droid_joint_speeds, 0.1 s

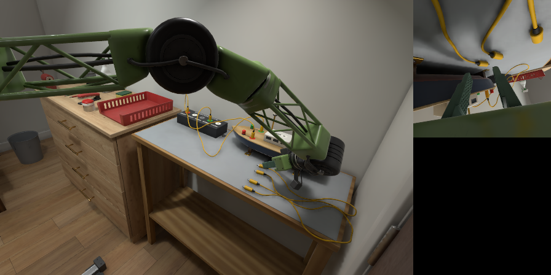R joints 19 78 50 49 77 51, 1089 -165 889, 5 77 -64, -100 6 0, 44. Torso joints 816. Base. Camera 550 -621 1345, 43 77 -48, 88 -46 6

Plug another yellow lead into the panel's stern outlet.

[-0.07, 0.06, 0.03, 0.05, -0.09, -0.03, 0.65, -0.001, 0.000, 0.000, 0.00]
